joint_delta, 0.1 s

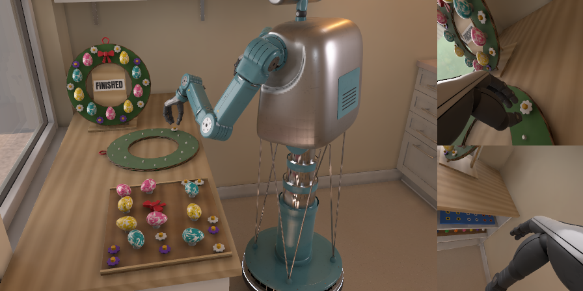R joints 30 17 -14 133 13 -115 24, 442 -203 202, 0 0 -100, 100 0 0, 96, tips 15 -12 123, 21 106 124, 4 106 125. L joints 28 16 -25 102 1 -86 39, 534 197 66, 0 0 -100, -97 -22 0, 18, tips 14 -30 124, 24 -62 126, 7 -63 126. Torso joints 332. Base. Camera -621 1267 719, 58 -69 -44, -77 -64 -1

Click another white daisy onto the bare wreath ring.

R500500499501499499500500 L437556543619531455492520t501510500i500490500m500491500
